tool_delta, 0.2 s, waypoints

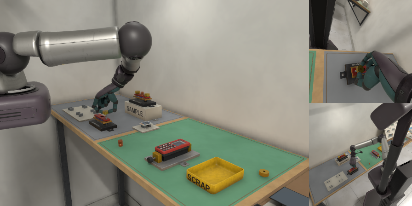R -213 316 1040, 0 100 0, -100 0 2, 11, tips 18 28 107, 18 64 108, 6 45 63, -10 43 56, -22 42 51. Base. Camera 379, 0 25 97, 100 1 0

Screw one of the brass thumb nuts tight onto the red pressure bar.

R501500505500500500489t500507497i500491496m500499501r500500500l501499501
